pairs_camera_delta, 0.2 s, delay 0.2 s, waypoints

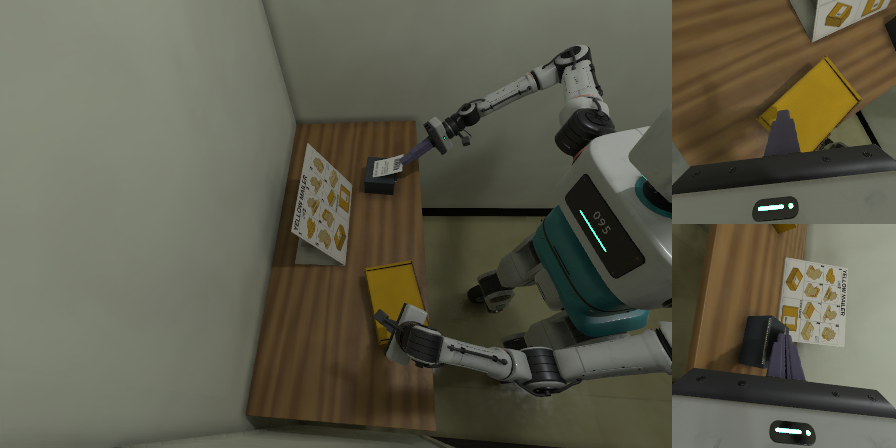R 242 -223 1183, -79 56 26, -56 -47 -68, 0. L 145 274 907, -11 14 98, 42 -89 18, 0. Base. Camera 1061, -11 -49 -86

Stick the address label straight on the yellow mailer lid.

R: position x=-7 y=-12 z=-23 rotation rx=-0.4 ry=+0.4 rz=+0.3 grip=-1 | L: position x=+1 y=+0 z=-1 | base forward=+1 left=+0 turn_left=+0.0
